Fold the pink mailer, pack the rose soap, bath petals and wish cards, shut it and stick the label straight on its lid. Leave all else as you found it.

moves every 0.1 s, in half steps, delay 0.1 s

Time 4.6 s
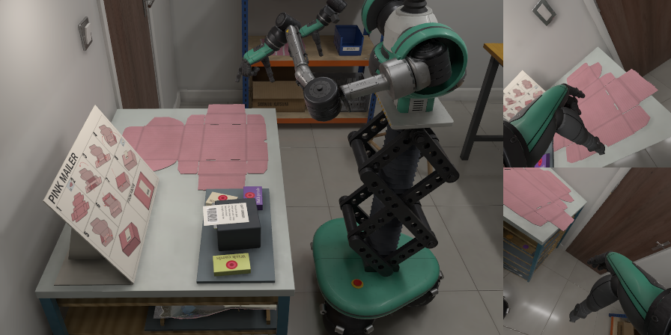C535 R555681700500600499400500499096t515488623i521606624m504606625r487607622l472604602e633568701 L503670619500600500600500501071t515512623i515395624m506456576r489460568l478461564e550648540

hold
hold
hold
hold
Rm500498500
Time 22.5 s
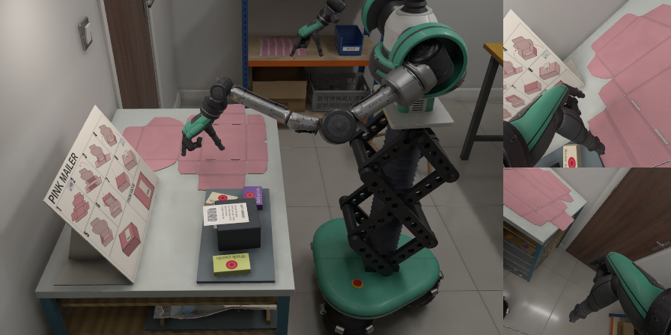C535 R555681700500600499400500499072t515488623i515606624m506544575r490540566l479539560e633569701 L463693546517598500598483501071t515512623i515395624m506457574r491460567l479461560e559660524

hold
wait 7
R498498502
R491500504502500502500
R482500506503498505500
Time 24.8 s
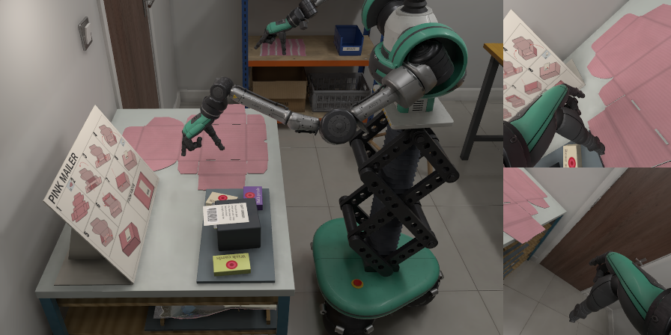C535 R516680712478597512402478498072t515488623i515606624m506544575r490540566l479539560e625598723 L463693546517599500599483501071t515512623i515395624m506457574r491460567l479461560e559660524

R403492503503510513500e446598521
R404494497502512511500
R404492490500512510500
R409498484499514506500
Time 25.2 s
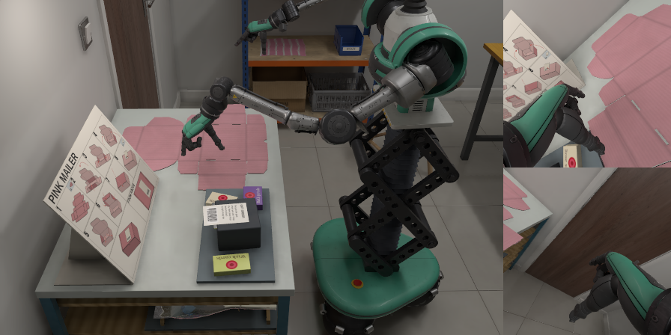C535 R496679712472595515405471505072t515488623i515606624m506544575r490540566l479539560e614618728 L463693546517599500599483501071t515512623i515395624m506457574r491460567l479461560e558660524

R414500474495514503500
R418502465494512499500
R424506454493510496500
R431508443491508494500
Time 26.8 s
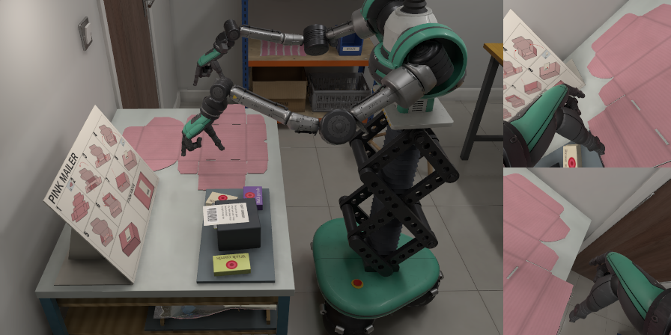C535 R460692660509600501401509507072t515488623i515606624m506544575r490540566l479539560e560660684 L463693546517598500598483501071t515512623i515395624m506457574r491460567l479461560e558660524

R508514448499490487500e486502462
R507510461498492491500e490502471
R504504474499494494500e494500480
R503502486
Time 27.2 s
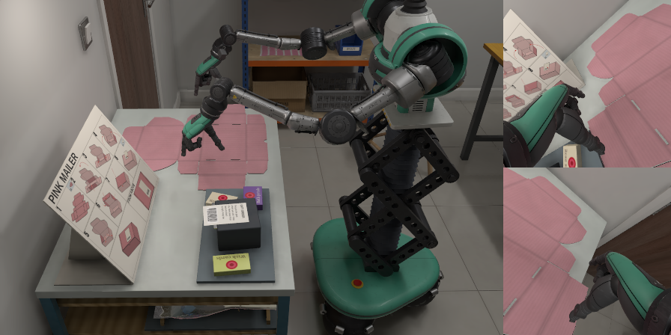C535 R461695650517599500401517499072t515488623i515606624m506544575r490540566l479539560e557660675 L463693546517598500598483501071t515512623i515395624m506457574r491460567l479461560e559660524

hold
hold
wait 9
Lt500498501i500502501
R500502500t500507502i500493502m500500499r500501499l500500499 L500500500i500505502
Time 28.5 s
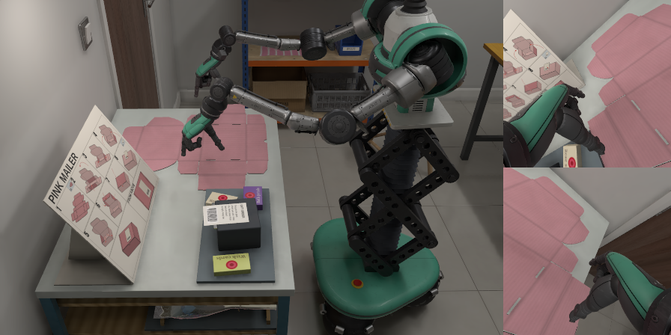C535 R461695650517599500401517499072t515488623i515606624m506544575r490540566l479539560e557660674 L463693546517598500598483501071t515512623i515395624m506457574r491460567l479461560e558660524

Rt500502501i500498501r500501500l501500500 L500502500t500499501
R500502498t500504501i500496501 L500502500t500494502i500511503m500500499r500500499l500500499
R500502498t500504501i500495501 L500502500t500497501i500501500m500499500l500500499
Rt500514503i500486503m500500498r500500498l500500498 L500502500t500494500i500501499l500501500
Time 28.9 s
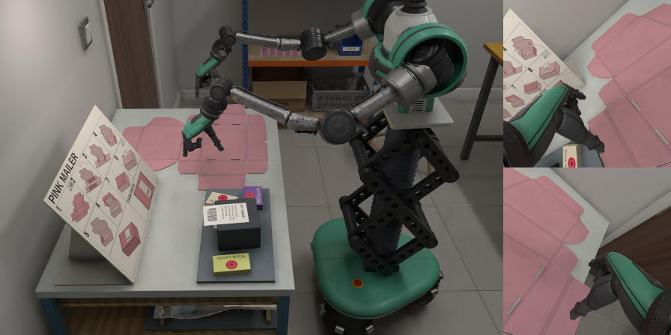C535 R461696650517599500401517499067t515491624i515602625m506544574r490541566l479539560e557660674 L463694546517598500598483501065t515509624i515401626m506457574r491460566l479461560e558660524

R502502500t500503500i500496500m500500501r500499500l499500500 L502502500i500499499l500500501
Rt500500499i500499499 L502502500t500497500i500498499
R502502502t500497498r500500501l500500501 L500502500t500496500m500501500
R500502500t500501499i500498499 L500502500500498500500t500495500i500499498
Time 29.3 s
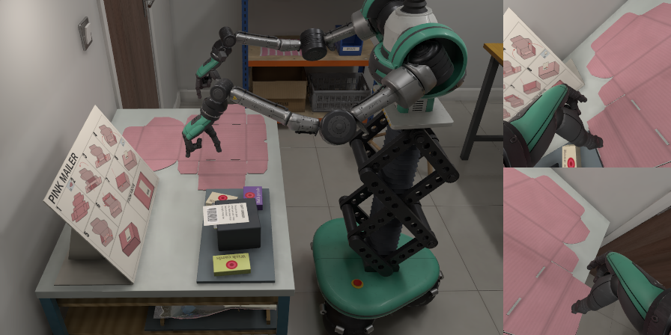C535 R462696649517599501402517499055t515498625i515593626m506544574r490540566l478539559e557661674 L463694546517598500598483501056t515503624i515407627m506456574r491460566l479461560e559660524

R500504500t500503500i500496500 L500504500i500493498
R500506500t500505500i500495497 L500504500t500496499i500492498
R500508500t500505499i500496496 L500506500t500496496
R500508500498500500500t500504498i500496492 L500508500t500491500i500511502m500500499l500500498
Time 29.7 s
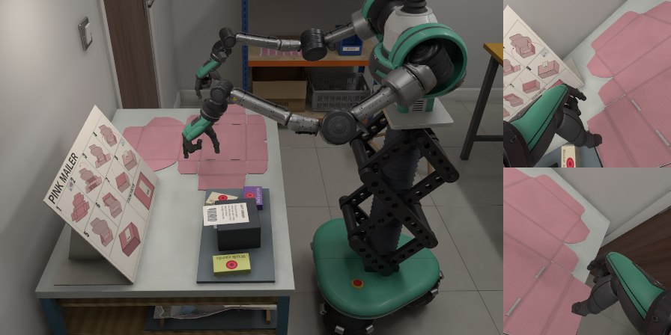C535 R461697650517599500401517499051t515501625i516589625m506544575r490540566l479539560e557661674 L463695546517598500598483502054t515497624i515400625m506457574r491460566l479461560e559661524

R500510500t499505494 L500510500t500502501i500503501m500499500l500500499
R500512500t499504493i499496493 L500512500t500499496i500505499
R500516500t500503494 L500516500t500499493i500506495
R500522500t500505491i500496493 L500524500t499495490i500508495
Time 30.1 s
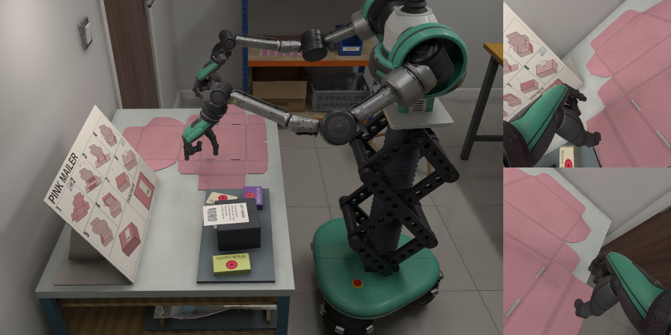C535 R461699650517598500402517499041t515508619i515584616m506544575r490540566l479539560e557661674 L463697546517598500598483502048t516494623i515404626m506456574r491460566l478461559e559661524

R500534500t501506491 L500534500t499496492i500509488m500501500
R500544500t500507499i501495499m500500499r500500499l500500499 L498544500t500495491i500507489
R498554500t500501498i501498498r499500500l501500500 L496554499t501495494i501507491
R498556498t499502500i500497499 L496556499t501490495i501506501m500500498r499500499l501500499
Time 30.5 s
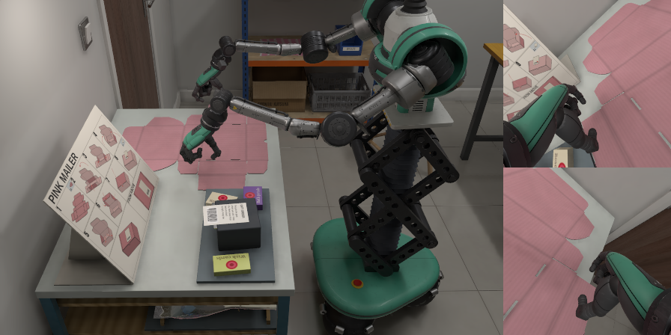C535 R461706650518598500402518499032t516514610i515579610m506544574r490540566l479539559e558663673 L463704546517598500598483502035t515488611i515418614m506457574r491460566l478461559e560663525

R500538498t500510497i501490497m500500498r500500498l500500498 L498538500t500499498i500500498m500499500r500500501l501500501
R500514500t501502497i500500499m500500501r501500500l500500501 Lt500499500i500501499r500500501
Rt501499497r500500501l500500501 Lt500493498i501510494m500500498r500500498l500500499
L502498500t500501499i500501496m500501500r499500500l499500500
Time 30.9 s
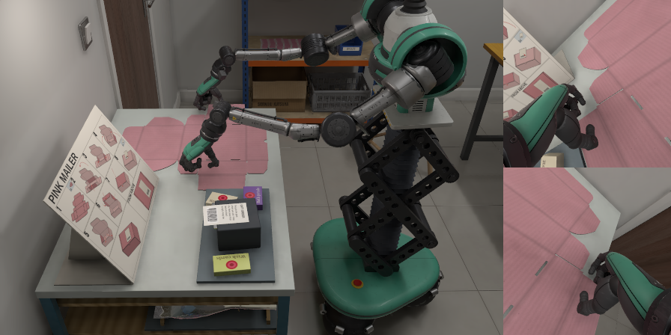C535 R460714649518598499402518499024t516520608i516574608m506544574r490540565l479539559e558664671 L462712546517598500598483502028t516482607i516422611m506456574r490460566l479461560e560664527

Rt500498499 Lt500497499i500501499m500501500r500500499l500500499
Lt500505501i499495500m500500502r500500501l500500501
hold
R500504502 L500504500t500503500i500498499
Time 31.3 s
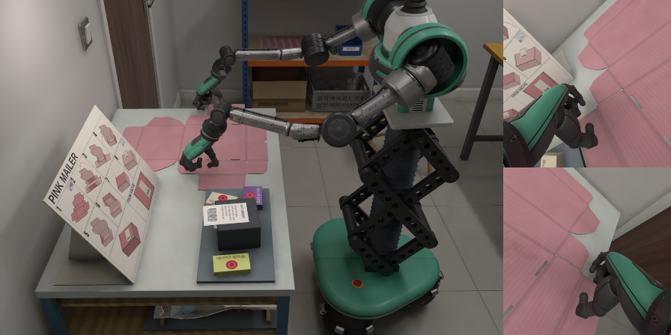C535 R460714649517598500402517499028t516517607i516577608m506544575r490540566l479539560e559664671 L462712546517598500598483502025t516481607i516424608m506457574r490460565l478461559e560664527

R497510503 L498514500
R493514503 L498522502
R491516502500498500500 L496524501
R493516503 L496522501
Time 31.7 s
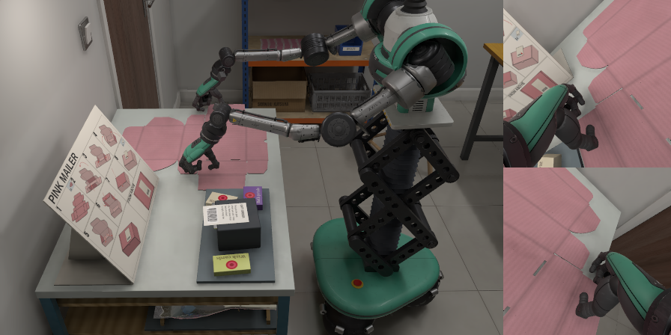C535 R460716650517598499402517499028t516517607i516577608m506544575r490540566l479539560e558664670 L462714546517598500598483502028t516483607i516423608m506456575r490460566l478461560e560664528

R495512503 L498522502
R497510503 L498518502
L500514502
Ri499503501 L498508500
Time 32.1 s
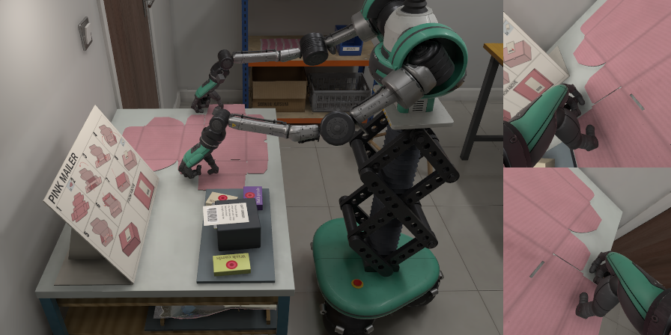C535 R458718650517599500401517498027t516517607i516575607m506544575r490540566l479539560e557663669 L461719547517598500598483502028t516483607i516423608m506456575r490460566l478461560e560664529

R502506502 L500508500
Ri499504502 L500508500
Ri499505502
hold
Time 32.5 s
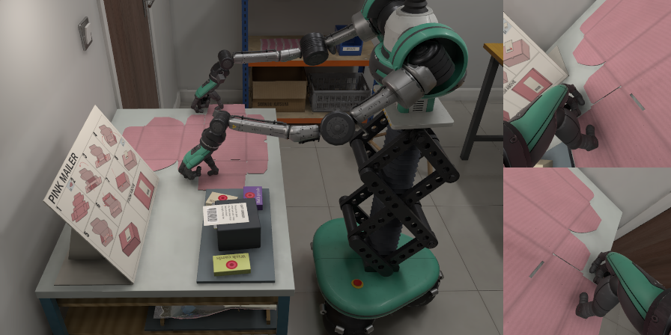C535 R458718650517599499401517498028t516517607i516575607m506544575r490540566l479539560e557663669 L461720547517599500599483502028t516483607i516424607m506456575r490460566l478461560e560664530

Ri499505502
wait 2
R508506502i499505502 L508504500i499498502
R514504501 L516504500
R518504502 L520502501498502498500
R522504503498502498500 L523502499
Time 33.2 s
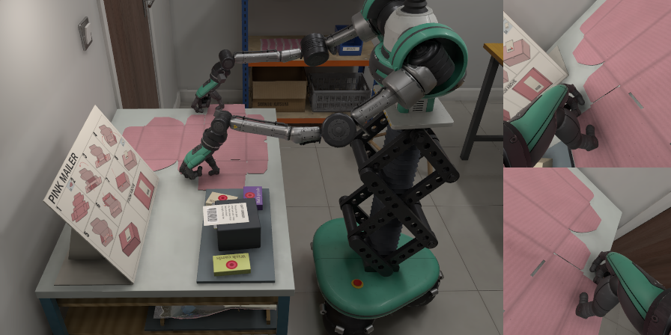C535 R459717650516599499401516498030t516517607i516579608m506544575r490540566l479539560e558664670 L462720547516599500599484502028t516483607i516422607m506456575r490460566l478461560e561666528

R532504503i500500501 L531502499i500500501
R540504503i500499501 L539504499
R545504502 L543504500
R545504502i500498501 L545504500
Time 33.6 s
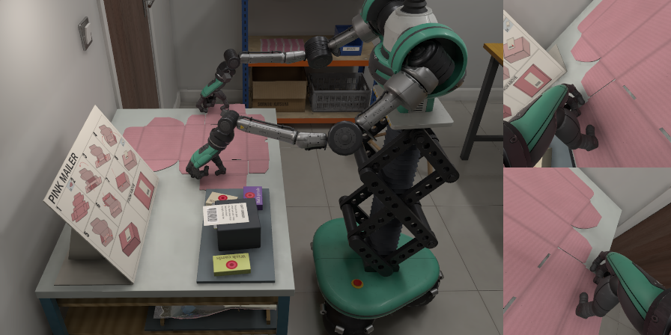C535 R465717650516599499401516498030t516517607i516580608m506544575r490540566l479539560e563669675 L468719547516599499599484501028t516483606i516422608m506456575r490460566l478461560e566670524

R545502502i500498500 L545504500
R545502502i500498500 L545504500i500501500
R545502502i500498500 L545504500
R545502502i500498500 L545502500
